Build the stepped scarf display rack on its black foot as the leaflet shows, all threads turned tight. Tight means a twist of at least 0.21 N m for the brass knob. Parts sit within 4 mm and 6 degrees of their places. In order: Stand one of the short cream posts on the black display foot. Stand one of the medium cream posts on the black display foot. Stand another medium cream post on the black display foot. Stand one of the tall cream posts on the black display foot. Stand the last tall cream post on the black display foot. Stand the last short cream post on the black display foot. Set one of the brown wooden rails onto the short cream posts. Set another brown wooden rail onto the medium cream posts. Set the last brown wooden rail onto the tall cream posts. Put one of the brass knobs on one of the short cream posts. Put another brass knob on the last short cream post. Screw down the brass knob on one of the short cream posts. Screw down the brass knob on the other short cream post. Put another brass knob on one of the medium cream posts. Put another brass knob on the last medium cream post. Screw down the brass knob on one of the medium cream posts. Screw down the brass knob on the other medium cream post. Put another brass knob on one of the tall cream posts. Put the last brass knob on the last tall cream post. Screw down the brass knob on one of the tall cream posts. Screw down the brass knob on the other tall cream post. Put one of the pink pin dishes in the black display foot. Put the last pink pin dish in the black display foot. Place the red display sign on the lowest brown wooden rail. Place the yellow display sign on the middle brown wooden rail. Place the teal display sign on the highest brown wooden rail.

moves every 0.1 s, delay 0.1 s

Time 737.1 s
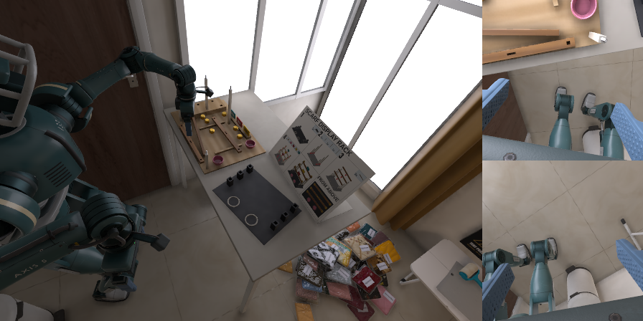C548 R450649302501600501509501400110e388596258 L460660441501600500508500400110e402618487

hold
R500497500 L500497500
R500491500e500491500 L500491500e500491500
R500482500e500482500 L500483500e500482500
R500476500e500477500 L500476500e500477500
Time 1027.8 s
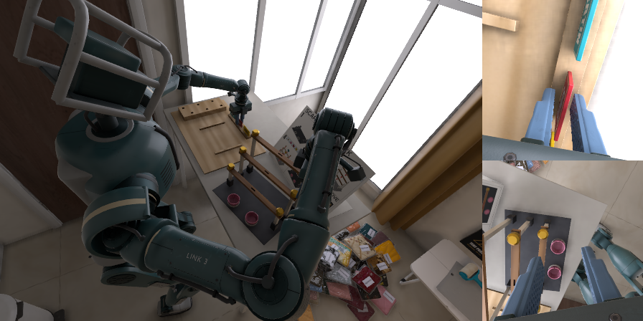C548 R550625340500600502453502412041e520593274 L515708508500600499588500548014e446633486

hold
hold
hold
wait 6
L499489499
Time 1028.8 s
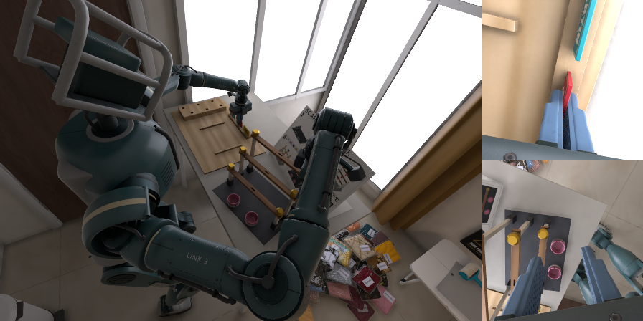C548 R550625340500600502453502412041e520593274 L515709508500600499588500547003e446633486

L499480499
L500480499500499500500
L501484497
L502477486
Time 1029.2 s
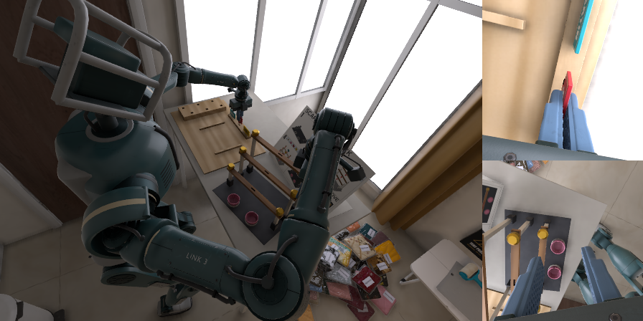C548 R550625340500600502453502412041e520593274 L515702508500600499588500548003e445631487

L502466473500499500500
L503462463500498500500
L503465460499497500500
L504467458
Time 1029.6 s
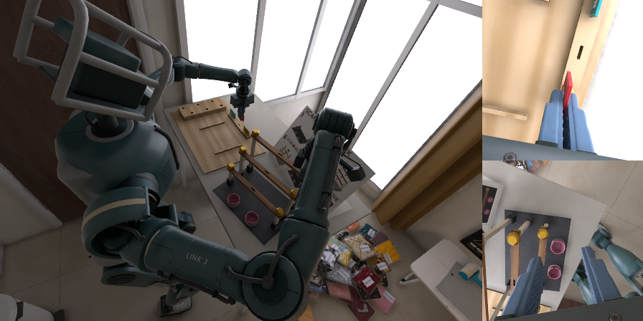C548 R550625340500600502453502412041e520593274 L516688495501600500587499550003e441626489

L503467457500498501500
L503467456500497501500
L504467457
Re500499500 L504467457499498500500e512487496
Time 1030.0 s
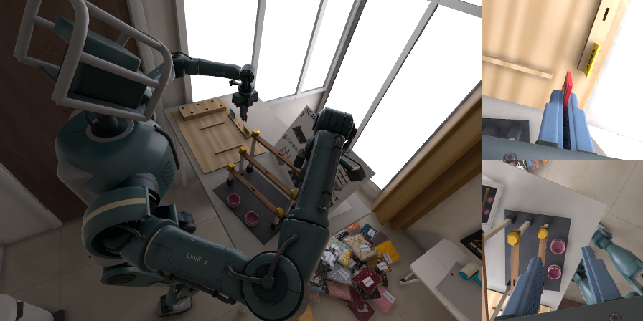C548 R550625340500600502453502412041e520593274 L517673477501600500585500553003e442622488

L504467457499498500500e513487495
L503467457500498500500e516485493
L503468457500498500500e519485491
L504467457499497500500e522488489
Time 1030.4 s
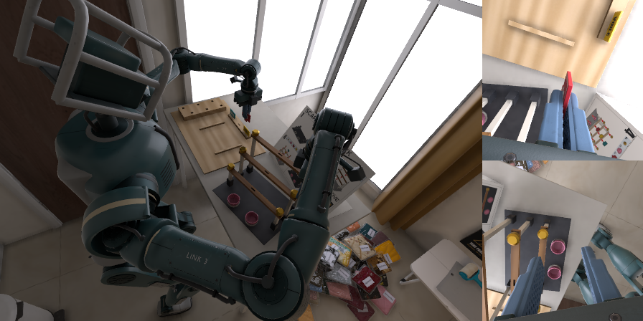C548 R550625340500600502453502412041e520593274 L519659458501600500583499555003e448616486

L504467457499497500500e523486487
L504469456500498501500
L504472455500498501500
L504483453500498500500
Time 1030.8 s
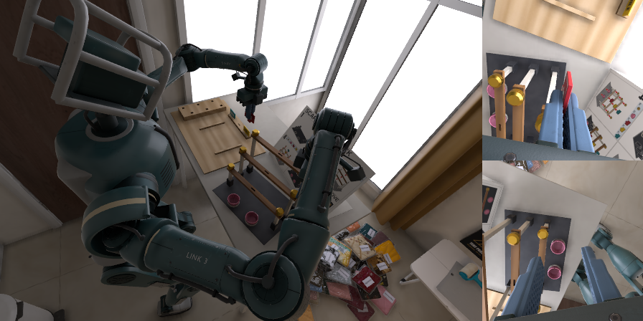C548 R550625340500600502453502412041e520593274 L520645439500600499581500558003e458609481

L503498452500497500500
L503514453500497500500
L504527455499498500500
L503533457499498500500
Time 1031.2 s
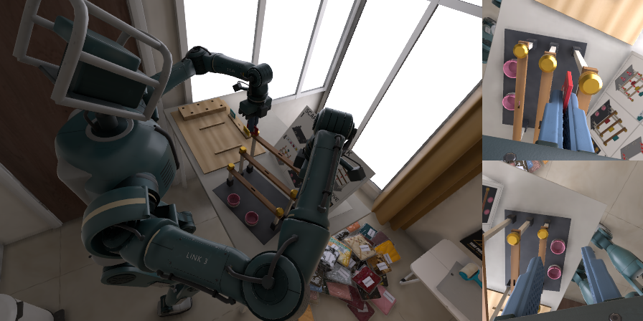C548 R550625340500600502453502412041e520593274 L522646419500600500579500562003e469607472

L503534458
L503535459500498499500
L503535459500498499500
L503535459500498500500e519512474
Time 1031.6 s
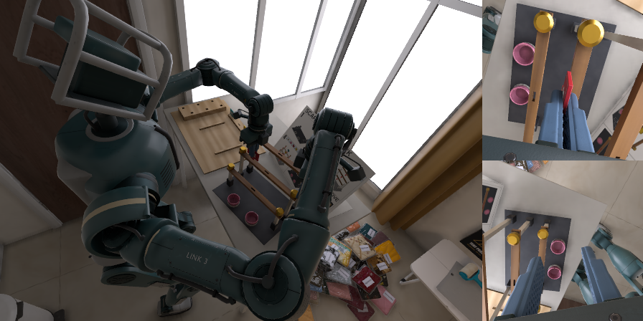C548 R550625340500600502453502412041e520593274 L524661400500600499577500564003e479613463

L503534460500498500500
L503529466500498499500
L502523474
L501513486
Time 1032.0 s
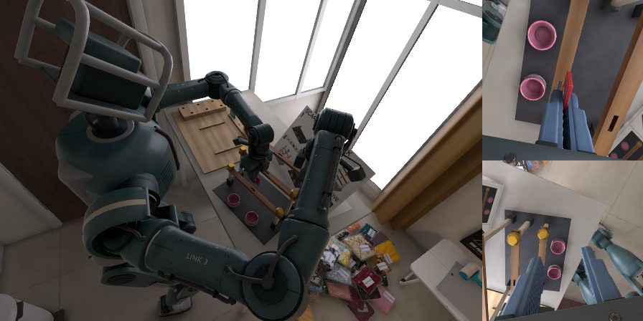C548 R550625340500600502453502412041e520593274 L525675384500600500575500566003e487619451

hold
hold
hold
hold
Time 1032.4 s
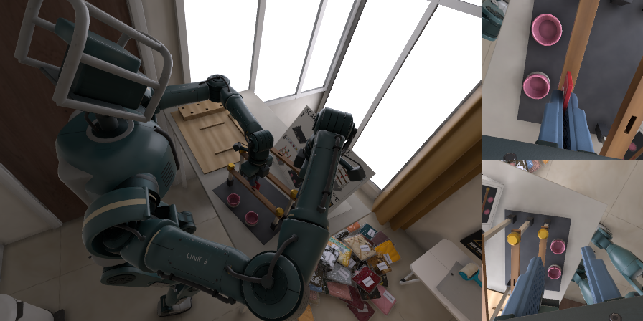C548 R550625340500600502453502412041e520593274 L525677382500600499575500566003e489621448

hold
hold
L500500501
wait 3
L503505501
L506510501500499501500
L504511501
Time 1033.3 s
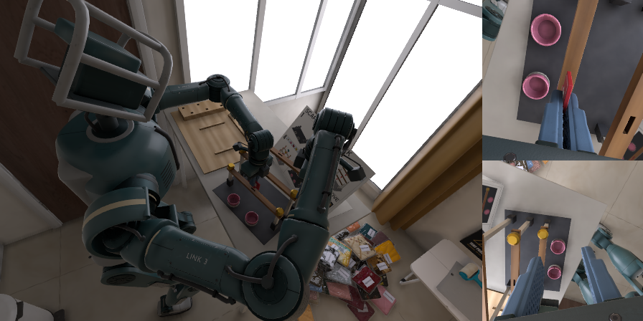C548 R550625340500600502453502412041e520593274 L526678383501600499575500566003e488621448

L501509501500500500500
L498507502
L498505501
L499505501
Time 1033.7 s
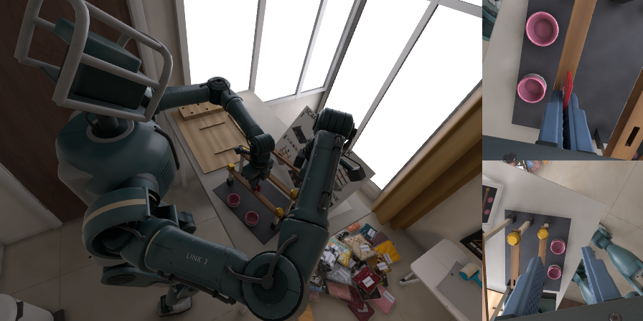C548 R550625340500600502453502412041e520593274 L526682383500600499574501567003e489623448

L500505500
hold
hold
hold
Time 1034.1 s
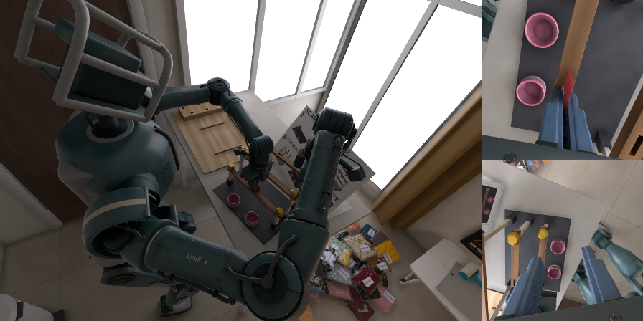C548 R550625340500600502453502412041e520593274 L526684383500600499574501567003e488624448

L500504500
L500507500500500500516
L500506500
hold
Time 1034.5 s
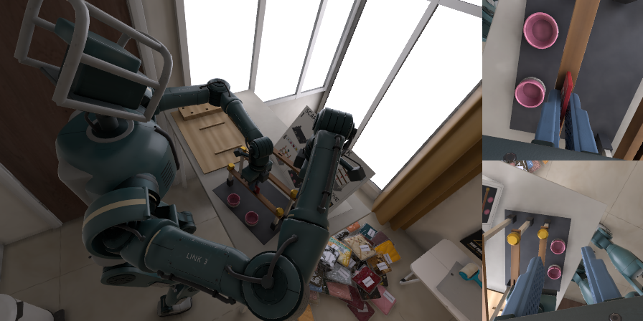C548 R550625340500600502453502412041e520593274 L526685383500600499574500567012e488625448

hold
L500497500
L500485500
L500471502
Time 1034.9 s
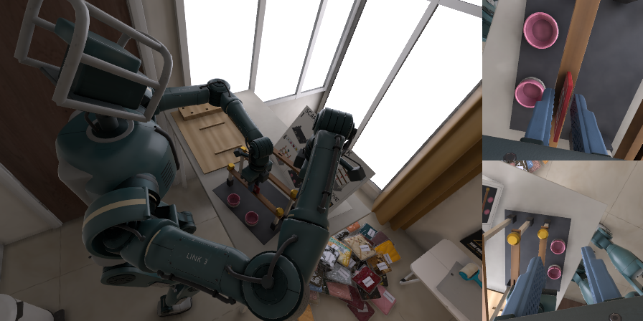C548 R550625340500600502453502412041e520593274 L526685383500600499574501567019e488625448

L500463511500501500500
L501460522
L500461533500502500500
L500464540500503500500
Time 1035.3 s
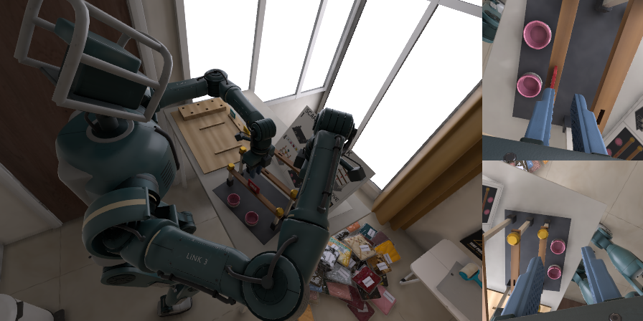C548 R550625340500600502453502412041e520593274 L526668390500600499575500566019e486617452

L500466543500503501500
L500468544500503501500
L500470547500503500500
L500474549500503500500
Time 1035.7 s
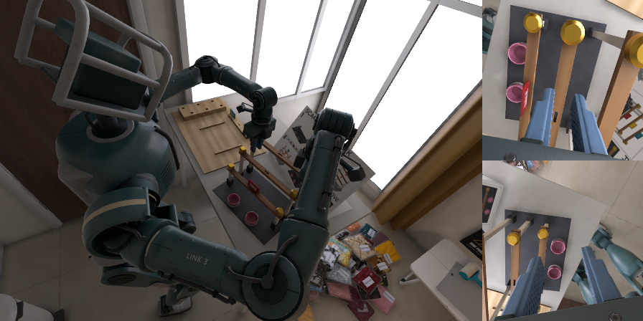C548 R550625340500600502453502412041e520593274 L526654409500600499578501562019e478611464

L499483552500503500500
L500492553500503500500
L500506553501503500500
L499519551501503500500
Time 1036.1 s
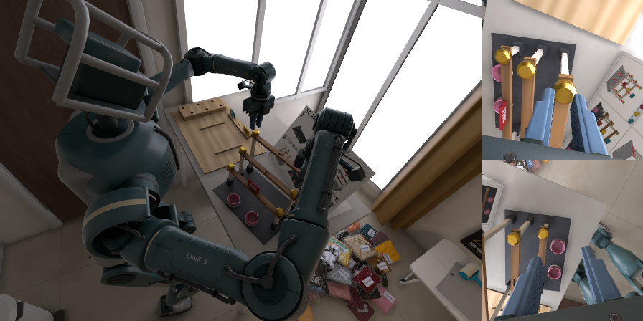C548 R550625340500600502453502412041e520593274 L526648431501600498581500558019e467609474

L499529547500503500500
L500534545500502500500
L500537542500502500500e481512512
L499538541500503500500
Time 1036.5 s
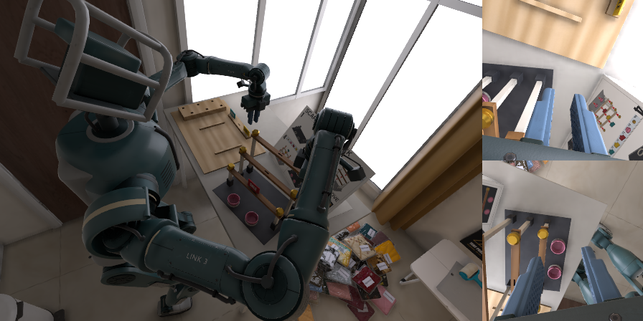C548 R550625340500600502453502412041e520593274 L525661452500600498583500555019e458615481

L499538541501503500500
L499539541501502500500
L500538540500502500500
L499539541500503500500
